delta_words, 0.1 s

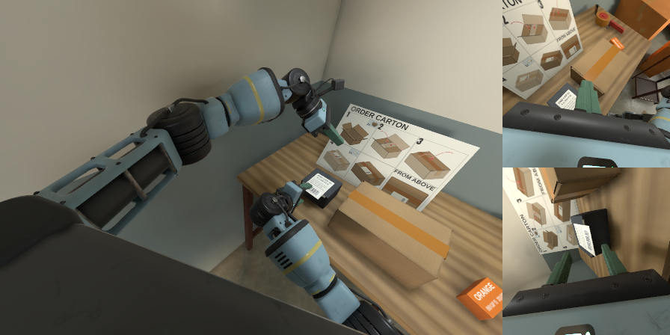R 182 499 390, 69 42 59, -31 91 -28, 56. L 257 312 440, 72 65 -24, -31 0 -95, 0. Base. Camera 611, 0 69 72, 100 0 0

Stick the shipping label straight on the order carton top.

R right 4 down 1 away 3 tipaway 0 L right 0 open 1 B500500500
